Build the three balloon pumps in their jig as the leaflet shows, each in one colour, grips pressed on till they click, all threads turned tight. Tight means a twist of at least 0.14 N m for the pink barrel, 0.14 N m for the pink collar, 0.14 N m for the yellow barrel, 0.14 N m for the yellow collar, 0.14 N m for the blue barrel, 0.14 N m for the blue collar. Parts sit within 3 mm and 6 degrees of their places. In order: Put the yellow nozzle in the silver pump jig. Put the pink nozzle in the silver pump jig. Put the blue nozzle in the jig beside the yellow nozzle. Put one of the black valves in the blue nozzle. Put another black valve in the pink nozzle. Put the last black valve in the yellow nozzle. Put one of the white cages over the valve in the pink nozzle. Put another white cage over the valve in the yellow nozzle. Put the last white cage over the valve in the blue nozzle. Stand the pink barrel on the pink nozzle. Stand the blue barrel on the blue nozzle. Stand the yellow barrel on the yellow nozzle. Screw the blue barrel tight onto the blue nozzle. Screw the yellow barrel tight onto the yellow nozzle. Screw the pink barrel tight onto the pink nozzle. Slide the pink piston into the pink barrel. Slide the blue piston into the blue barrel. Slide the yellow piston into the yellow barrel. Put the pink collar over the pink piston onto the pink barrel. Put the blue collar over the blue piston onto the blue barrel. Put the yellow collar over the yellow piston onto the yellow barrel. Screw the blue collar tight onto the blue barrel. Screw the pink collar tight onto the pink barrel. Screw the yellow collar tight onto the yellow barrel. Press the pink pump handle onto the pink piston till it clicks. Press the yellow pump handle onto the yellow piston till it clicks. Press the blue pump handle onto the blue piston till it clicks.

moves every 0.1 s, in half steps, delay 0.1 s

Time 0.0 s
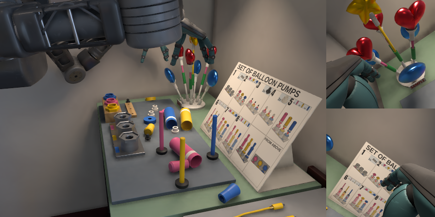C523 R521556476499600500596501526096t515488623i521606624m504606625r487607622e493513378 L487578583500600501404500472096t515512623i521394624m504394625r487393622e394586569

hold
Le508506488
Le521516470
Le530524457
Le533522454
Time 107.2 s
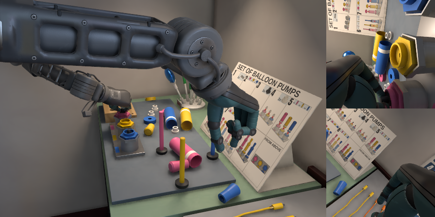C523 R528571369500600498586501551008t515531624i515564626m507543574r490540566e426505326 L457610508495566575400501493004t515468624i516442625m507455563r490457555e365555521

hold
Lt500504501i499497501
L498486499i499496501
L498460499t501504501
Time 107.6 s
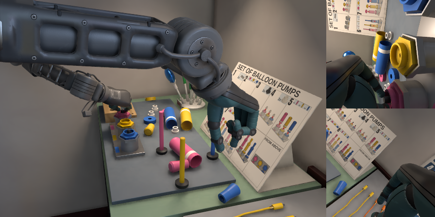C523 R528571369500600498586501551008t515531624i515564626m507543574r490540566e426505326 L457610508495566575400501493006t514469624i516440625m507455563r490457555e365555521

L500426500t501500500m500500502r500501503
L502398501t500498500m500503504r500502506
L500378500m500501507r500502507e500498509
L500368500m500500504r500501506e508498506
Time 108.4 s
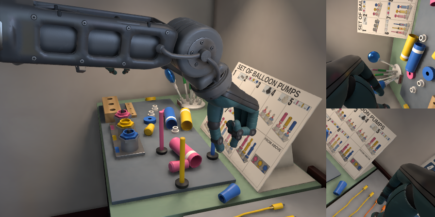C523 R528571369500600498586501551008t515531624i515564626m507543574r490540566e426505326 L457570507496566575400502493008t515470625i515437626m507457569r490460565e365554523

L518542540501522552500m500500502
L517584548500526560500m500500502
L512600553494528562500m500500502
L507604554488528561500m500500502
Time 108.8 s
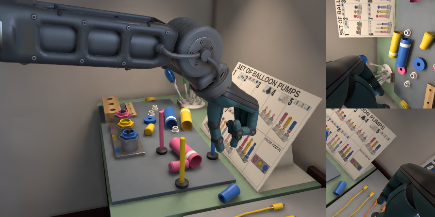C523 R528571369500600498586501551008t515531624i515564626m507543574r490540566e426505326 L460575515484562577406466508008t515470625i515437626m506457572r490460566e371554526

L502602556480530559500m500499502e522490542
L496600558473530556500e522488546
L491596560467530550500
L485592553459530547500
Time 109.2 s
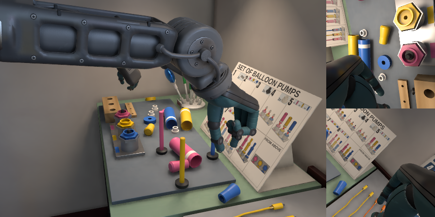C523 R528571369500600498586501551008t515531624i515564626m507543574r490540566e426505326 L460593526474563573428437529009t515470625i515437626m506457574r490460566e375552532

L484584548452528539500
L484574546445526531500
L487564540439522521500
L492552534435520511500
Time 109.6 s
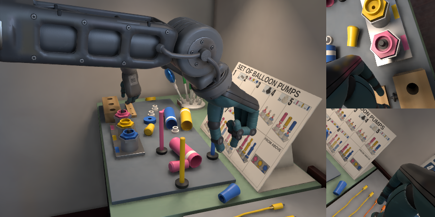C523 R528571369500600498586501551008t515531624i515564626m507543574r490540566e426505326 L456611535467575557456434561009t515470625i515437626m506456574r490460566e378550538

L497540530434516499500
L501528525435510491500
L507516523444504486500
L511508519455502483500
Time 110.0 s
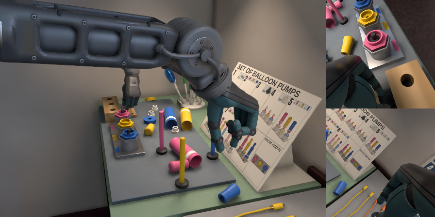C523 R528571369500600498586501551008t515531624i515564626m507543574r490540566e426505326 L455620541470593522466468588009t515470625i515437626m506456574r490460566e380548542

L511502514464500482500
L508500511473498487500
L505500507482498491500
hold
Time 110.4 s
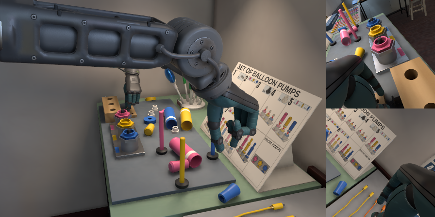C523 R528571369500600498586501551008t515531624i515564626m507543574r490540566e426505326 L458621543481598496464496593009t515470625i515437626m506456574r490460566e382547544

hold
hold
L492476503501498498500t500504500i500496500
L481452506503494495500
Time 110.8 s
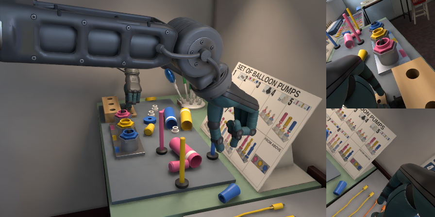C523 R528571369500600498586501551008t515531624i515564626m507543574r490540566e426505326 L458621543483598493463500593009t515470625i515436626m506456574r490460566e381547545

L456440521507484490500
L434442530510474485500e376516495
L426446533511472483500
L433456528510474485500
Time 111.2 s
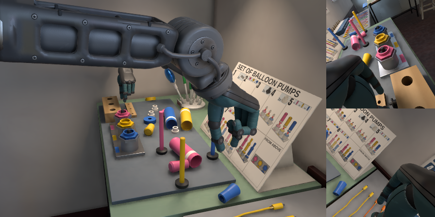C523 R528571369500600498586501551008t515531624i515564626m507543574r490540566e426505326 L451610547490599496454499589014t515474625i515433626m506456574r490460566e365549545

L456480521507482490500
L473506514505488494500
L488512505
hold
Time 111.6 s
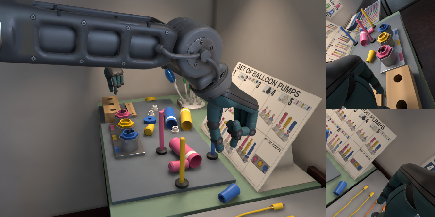C523 R528571369500600498586501551008t515531624i515564626m507543574r490540566e425505326 L442606551498600500443499582014t515474625i515433626m506456574r490460566e349549543

hold
hold
L500502500
L501492498497498501500
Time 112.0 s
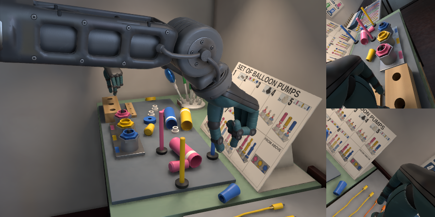C523 R528571369500600498586501551008t515531624i515564626m507543574r490540566e426505326 L441606551499600501442499582014t515474625i515433626m506456574r490460566e348549542

L503474495494490499500
L503470488488478497500
L503486479482464496500
L505500476478454496500
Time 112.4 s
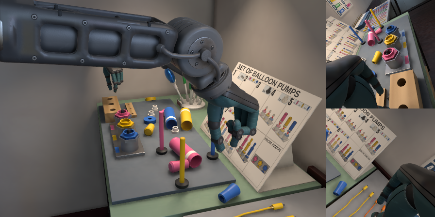C523 R528571369500600498586501551008t515531624i515564626m507543574r490540566e426505326 L442602549501600495434504575014t515474625i515433626m506456574r490460566e347549541

L505506476476452495500
L504504482478454496500e470502456
L501504489479460497500e468494480
L499500497486468497500e467490499
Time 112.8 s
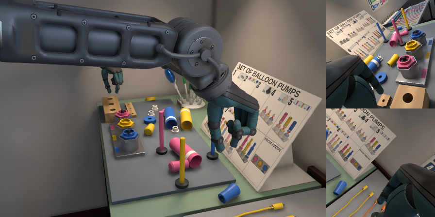C523 R528571368500600498586501551008t515531624i515564626m507543574r490540566e426505326 L443603544508597479413517545014t515474625i515433626m506456574r490460566e340550530

L498500499488476497500
L501500498492484498500e485498495
hold
hold
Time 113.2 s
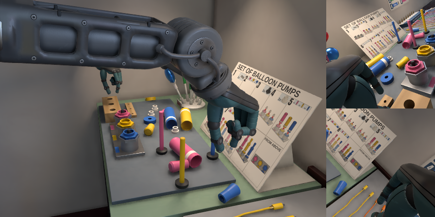C523 R528571368500600498586501551008t515531624i515564626m507543574r490540566e426505326 L443603543513596474408521533014t515474625i515433626m506456574r490460566e337550529

hold
hold
hold
Le491492522
Le482482547
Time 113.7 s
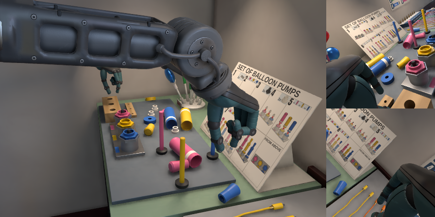C523 R528571369500600498586501551008t515531624i515564626m507543574r490540566e426505326 L443603544513596474408521533014t515474625i515433626m506456574r490460566e336550529

Le478476558
Le483474558
L500500500e485476553
Le491484536
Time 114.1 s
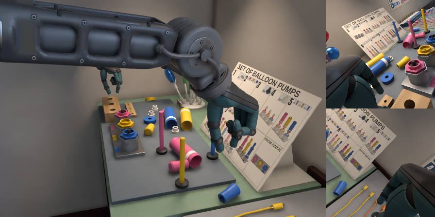C523 R528571369500600498586501551008t515531624i515564626m507543574r490540566e426505326 L443603544512596475408521533015t515474625i515433626m506456574r490460566e332544542

hold
hold
hold
hold
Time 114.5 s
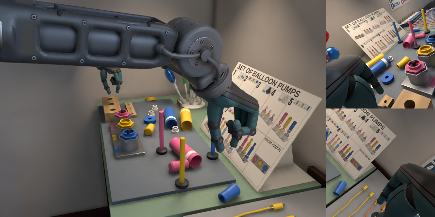C523 R528571369500600498586501551008t515531624i515564626m507543574r490540566e426505326 L443603544513596474408521533015t515474625i515433626m506456574r490460566e332543544

L497500501496490500500
L496498498490478497500
L494498499484464497500
L491498505480456495500
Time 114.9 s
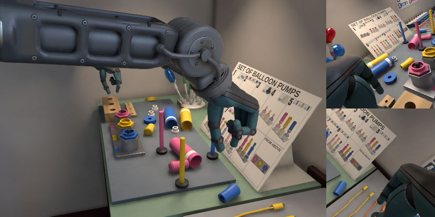C523 R528571369500600498586501551008t515531624i515564626m507543574r490540566e426505326 L443603543516594471406523523015t515474625i515433626m506456574r490460566e330544542

L487498514476450495500
L482496518473446496500
L478494523471444495500e465494439
L473496527472444493500e462484455
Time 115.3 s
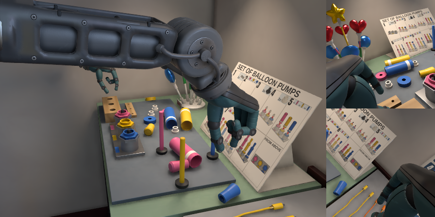C523 R528571369500600498586501551008t515531624i515564626m507543574r490540566e426505326 L441601546531588464405527484014t515474625i515433626m506456574r490460566e324544529

L467496535475444492500e456476472
L463496540477444493500e456474476
L462500537477448493500e459474484
L465510532479456492500e471480482
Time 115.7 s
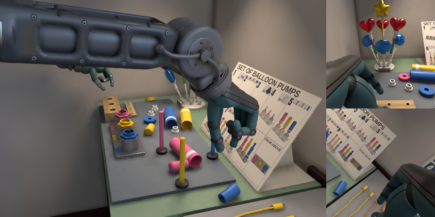C523 R528571369500600498586501551008t515531624i515564626m507543574r490540566e426505326 L435600553550579464420525445015t515474625i515433626m506456574r490460566e316540522

L479532521487472494500e489492499
L491554509495486497500e508504511
L499556502e515510514
L500544500e518514495
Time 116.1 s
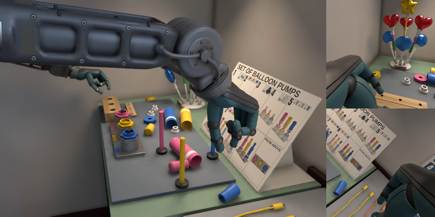C523 R528571369500600498586501551008t515531624i515564626m507543574r490540566e426505326 L431607557558575468432522430015t515474625i515433626m506456574r490460566e313538522

L500524500e513512491
Le505504494
Le500500500
Le500500500
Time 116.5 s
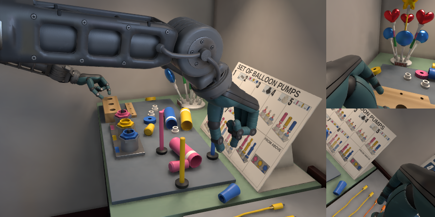C523 R528571369500600498586501551008t515531624i515564626m507543574r490540566e426505326 L431612557558575468432522430015t515474625i515433626m506456574r490460566e315540521

Le500500500
Le500500500
Le500500500
L500492500
L501480498
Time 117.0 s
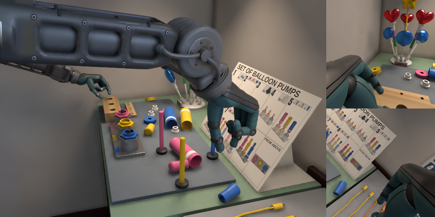C523 R528571369500600498586501551008t515531624i515564626m507543574r490540566e426505326 L431611557558575468432522430015t515474625i515433626m506456574r490460566e315540521

L501474498503504504500e483486525
L504476495506510510500e491490518
L511478492512520517500e507506495
L519482489522532528500
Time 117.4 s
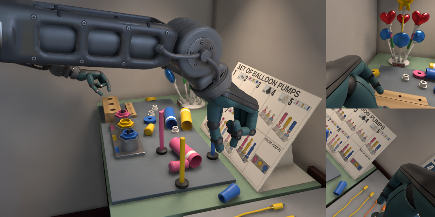C523 R528571369500600498586501551008t515531624i515564626m507543574r490540566e426505326 L431607556553578467428521434015t515474625i515433626m506456574r490460566e313538524

L520486487529540536500
L520488487534544539500
L518488486536544535500
L516488486539542530500
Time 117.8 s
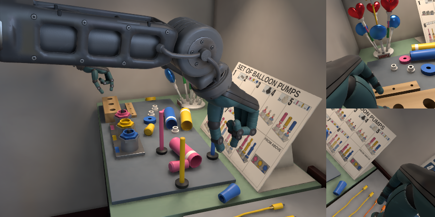C523 R528571369500600498586501551008t515531624i515564626m507543574r490540566e426505326 L435604553521595477407511464015t515474625i515433626m506456574r490460566e320542526

L514490485537538525500
L513494486532534520500
L510502489524526514500
L505516494516516508500
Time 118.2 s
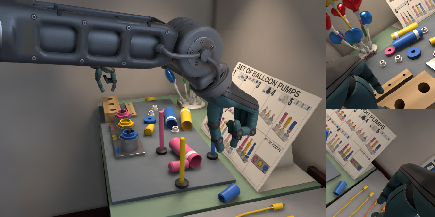C523 R528571369500600498586501551008t515531624i515564626m507543574r490540566e426505326 L437603551503600497401503489015t515474625i515433626m506456574r490460566e324544532

L503524495507508503500
L502516496
hold
L499500502500500500500
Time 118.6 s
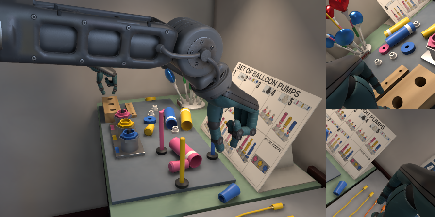C523 R528571369500600498586501551008t515531624i515564626m507543574r490540566e426505326 L437607551501600500400501492015t515474625i515433626m506456574r490460566e325544532

hold
L500498500
L495482502500496500500
L484466506500492500500
L457470515500478500500
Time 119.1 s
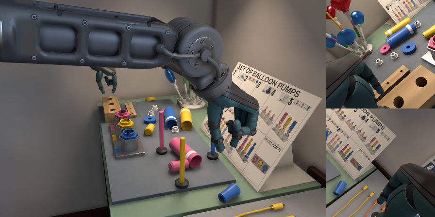C523 R528571369500600498586501551008t515531624i515564626m507543574r490540566e426505326 L436603552501600500401501490015t515474625i515433626m506456574r490460566e324543532

L431486522499466502500
L422498527501462503500e447474443
L431498527501464503500e454472462
L447498523501472503500e463474480
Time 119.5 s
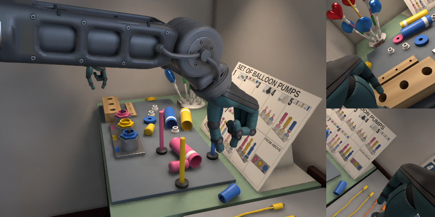C523 R528571368500600498586501551008t515531624i515564626m507543574r490540566e426505326 L423601556500600500405500469015t515474625i515433626m506456574r490460566e316540523

L459500516500478500500e470478492
L476500508500488500500e482486500
Le493494501
hold
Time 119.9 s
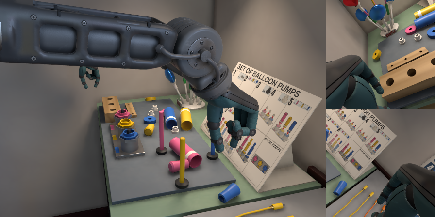C523 R528571369500600498586501551008t515531624i515564626m507543574r490540566e426505326 L416601558500600500410500457015t515474625i515433626m506456574r490460566e310536521

hold
hold
R489504523501494498500t500495500i500504499
R478508549503490499500
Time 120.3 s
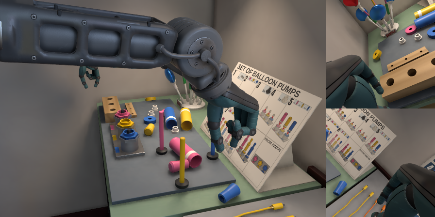C523 R528571369500600498586501551008t515531624i515564626m507543574r490540566e426505326 L416601558500600500410500457015t515474625i515433626m506456574r490460566e310536521

R463514576503484499500
R457516593504480497500
R448518606505476498500
R444520615505474498500
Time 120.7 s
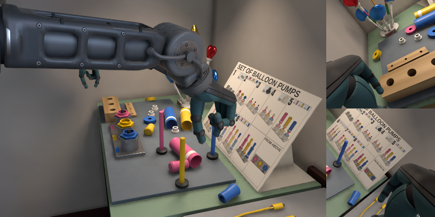C523 R521574385501600500579499561014t515526624i515568625m507543574r490540566e425507327 L416601558500600500410500457015t515474625i515433626m506456574r490460566e310536521

R443520617505474498500 L500500500
R445522618505474498500
R445520618505474498500
R445520618505474498500
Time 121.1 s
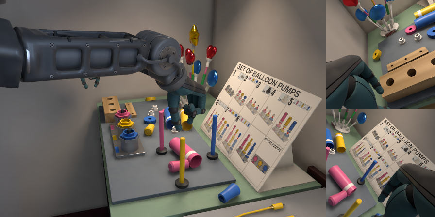C523 R509578409502600504566496575014t515526624i515568625m507543574r490540566e425515332 L416601558500600500410500457015t515474625i515433626m506456574r490460566e310536521

R445520618507476499500
R445522618507476499500
R443520617507474499500
R443520617504474500500
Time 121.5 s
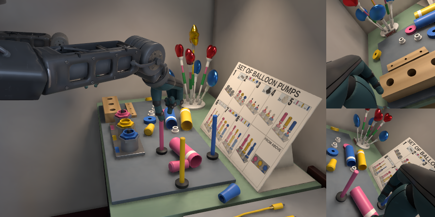C523 R497583436501600509550491586014t515526624i515568625m507543574r490540566e427527343 L416601558500600500410500457015t515474625i515433626m506456574r490460566e310536521

R445520618504474500500
R445520618506474501500
R445520618506474501500
R446522616506474501500
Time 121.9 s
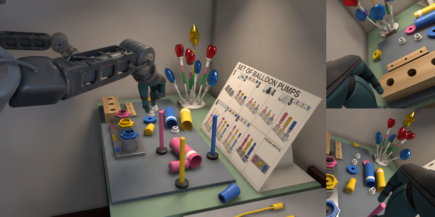C523 R487587457499599512536489593014t515526624i515568625m507543574r490540566e429534353 L416601558500600500410500457015t515474625i515433626m506456574r490460566e310536521

R445520618506474501500
R445520618506474501500
R445520618504476500500
R445520618506476501500
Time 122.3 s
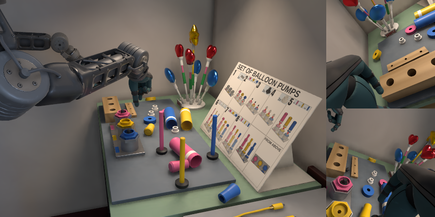C523 R474592484496599516516485598014t515526624i515568625m507543574r490540566e433542374 L416601558500600500410500457015t515474625i515433626m506456574r490460566e310536521

R445520618506474501500
R446520616505474503500
R448520617504474502500
R447518619505474503500
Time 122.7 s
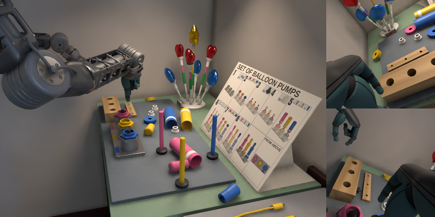C523 R463597508491598518499482598014t515526624i515568625m507543574r490540566e435544394 L416601558500600500410500457015t515474625i515433626m506456574r490460566e310536521

R445518618505474503500
R443520617505476503500
R446520612504476502500e511464614
R450522598504478502500e519450607
